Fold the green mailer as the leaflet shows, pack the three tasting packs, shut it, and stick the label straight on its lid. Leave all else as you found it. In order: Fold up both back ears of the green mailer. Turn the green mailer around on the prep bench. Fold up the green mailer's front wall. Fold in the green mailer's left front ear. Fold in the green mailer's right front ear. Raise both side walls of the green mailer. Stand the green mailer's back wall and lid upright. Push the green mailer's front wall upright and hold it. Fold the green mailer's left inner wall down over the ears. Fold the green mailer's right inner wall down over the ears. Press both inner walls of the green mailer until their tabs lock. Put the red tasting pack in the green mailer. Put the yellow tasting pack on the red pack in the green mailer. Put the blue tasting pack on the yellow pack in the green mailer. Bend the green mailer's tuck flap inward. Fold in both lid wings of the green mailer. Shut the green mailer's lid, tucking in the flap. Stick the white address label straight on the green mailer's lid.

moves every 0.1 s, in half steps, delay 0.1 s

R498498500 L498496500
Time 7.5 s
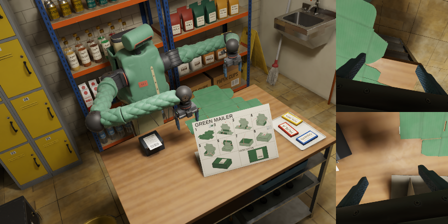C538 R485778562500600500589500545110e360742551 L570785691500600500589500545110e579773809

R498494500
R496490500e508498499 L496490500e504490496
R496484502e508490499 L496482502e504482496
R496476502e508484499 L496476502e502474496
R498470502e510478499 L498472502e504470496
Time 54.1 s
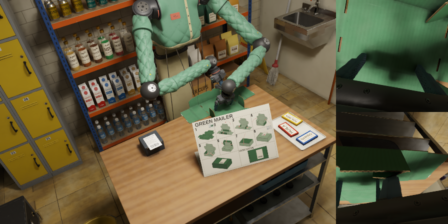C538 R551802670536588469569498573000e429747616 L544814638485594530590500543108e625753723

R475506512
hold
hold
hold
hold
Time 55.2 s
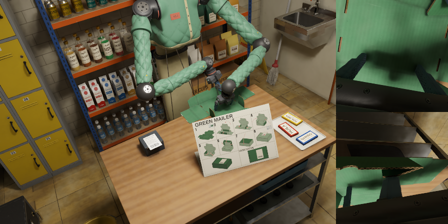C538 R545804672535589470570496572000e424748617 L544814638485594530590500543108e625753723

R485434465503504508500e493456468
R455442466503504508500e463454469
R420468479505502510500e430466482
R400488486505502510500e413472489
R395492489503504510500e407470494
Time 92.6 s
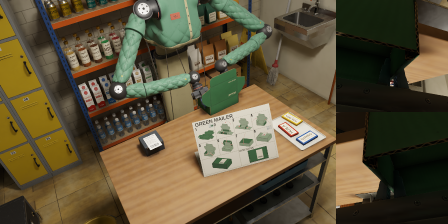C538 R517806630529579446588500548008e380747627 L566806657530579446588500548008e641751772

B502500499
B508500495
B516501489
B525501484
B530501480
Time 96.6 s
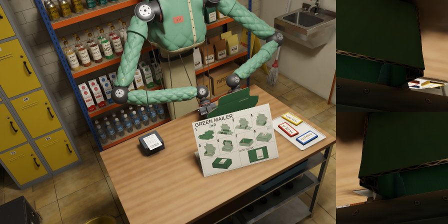C538 R522810589521579443593501536009e386747614 L574809610522579443593500536009e649749730

L498544500
L498546500
L498544500500500500505
L498540500498498500500e492512499
hold
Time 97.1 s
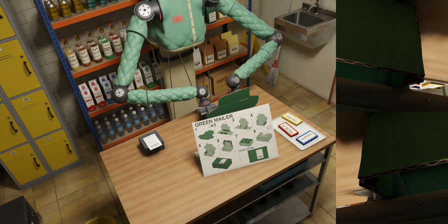C538 R522810589521579443594500535008e386747614 L574810610522579443594499535009e649749730

hold
hold
R502518502 L500522498
R502526502 L500510498
R502536502 L500504498
R500542502e506510503 L500502498
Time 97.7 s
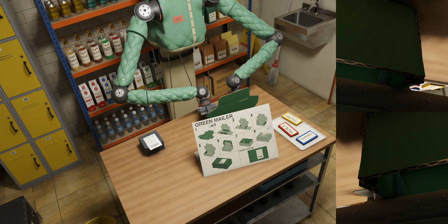C538 R522810589521579443594500535009e386747614 L574811610521580444593500535009e649748729

R500542502498498500505
hold
hold
R502536500498498498505
hold
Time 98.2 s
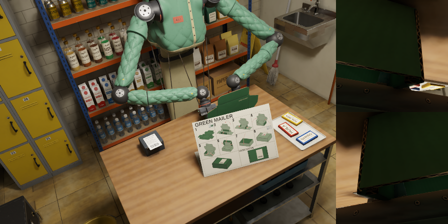C538 R522811589520580444594501535010e387747613 L574811610521580444593500535009e649749729

R502534500
hold
hold
hold
R500516500494500497511 L498502498494500499511
R500500500494500497531 L498500498494500499531
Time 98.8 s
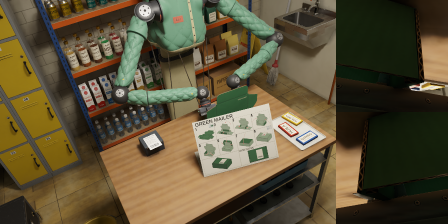C538 R522811590520581445594501535009e387747613 L574811610521580444593500536009e649749729

R500490502 L498494498
R498478504494500497525 L498482504496500496510
R492450523498500500500e493484493 L490450525500500498500e510482499
R483420542504498502500e487472487 L486418547506500501504e522468504
R479412542506490501500e477462484 L503410560512500505500e535456515
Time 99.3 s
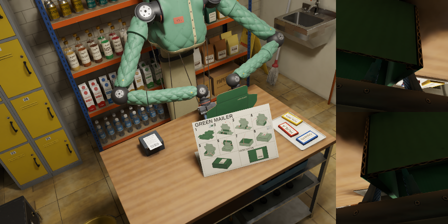C538 R521807591520581445594501535043e385746613 L573806611521580444594500535043e651747730

R478420528506480501500e466454481 L527416562515500507504e544446526
R483432509504468500500e456442480 L559432557517498507500e552432540
R486446497502456498500e447434484 L578452548519498506505e552428546
R485450491502450496500e441426487 L595478528519498508500e546432544
R485450487502450496497e443424489 L597502506521498508504e533446529
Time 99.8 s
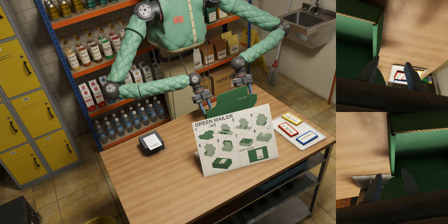C538 R517787596532583454583499555043e374732609 L583787625517587455593500536056e663732739

R485448485500448496497e445420489 L586508467519498508500e515468491
R485448485500448496500 L567506432519498506504
R485452483502448496500 L555504413519498506500
R484456479502448496500 L550498405517498507504
R488460475502450496500 L546498408517500507500
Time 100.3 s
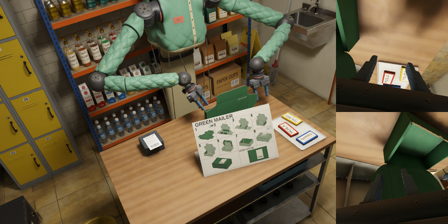C538 R513774593551582474549497587040e360712607 L604789614511595471593500537064e666724736

R492464471502448496500 L546498408517500507504e476504410
R497470464502448496500 L548498408517498507500e474500406
R500476458500450496497 L550498407515498507504
R502482452500450496500 L548500408515498507500
R502486450502450496500 L549498410516498505504
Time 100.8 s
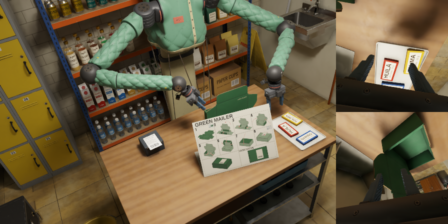C538 R512766584560580500505495600037e356697604 L617789589505599486592501538076e661724714

R502486450502450496500 L549500410516498505500
R504486455500452496500 L547504418514498505500
R504488474500468498500 L532504451508500503500
hold
L502498506
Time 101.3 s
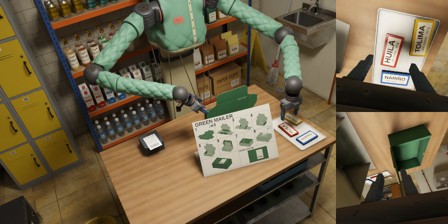C538 R512764571557578526465495594037e363696599 L628790567499600500592500539080e651724693

hold
hold
hold
R502502498 L500502498
R502502498 L502502498
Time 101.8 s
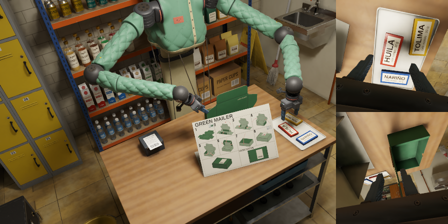C538 R512763572557578526465495593037e363696599 L629790567500600500592500539080e651724693

Le491496483
hold
hold
hold
L500532496500500500497
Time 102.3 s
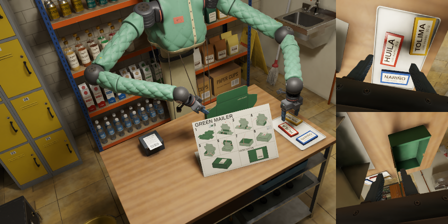C538 R512764571557578526465495593037e363696599 L629791567500600500592500539080e651723692

L499568492
L498590496
L500580498
L500558502500500500497
L500534504
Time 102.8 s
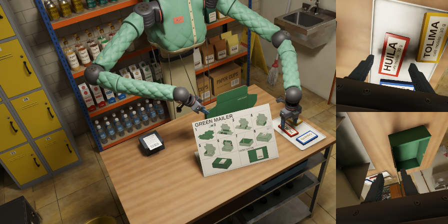C538 R512764571557578526465495593037e364696599 L629805566500600500592500539077e646729690

L500520504498500498497
L500514502
R500498502 L500510502
hold
L500498502
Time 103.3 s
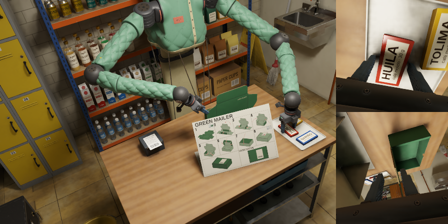C538 R512764571557578526465495594037e363696599 L629813565500600500592500539071e644732690

L500496502500500500497
hold
L500498504500500500497
hold
L500498502500500500497
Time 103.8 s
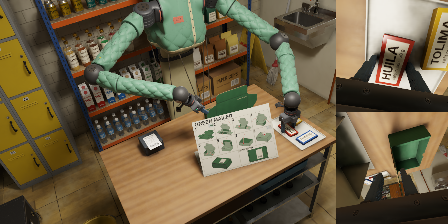C538 R512764571557578526465495593037e363696599 L629814565501600500592500539065e644732690

hold
L500496502500500500497
hold
L500496502500500500497
hold
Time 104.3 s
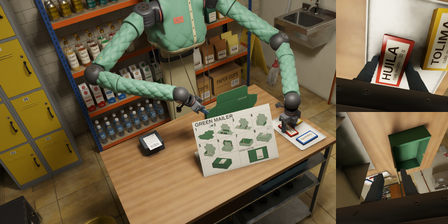C538 R512764571557578526465495593037e363696599 L629814565501600500592499539059e644732690

L500498502500500500497
hold
L500498504500500500497
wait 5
L500494504
Le493496485
hold
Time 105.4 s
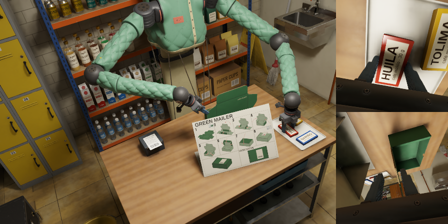C538 R512764571557578526465495593037e363696599 L629813566501600500592499539055e644732690

hold
hold
L500482502
L500464502498502502500
L500430502498516502500
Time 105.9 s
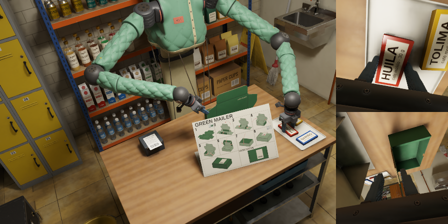C538 R512764571557578526465495593037e363696599 L629812566501600500592499539055e645731690

L499406506500530500500
L492400523500540500500
L480412544500546500500e532462517
L466442571500544500500
L455472588502542500500
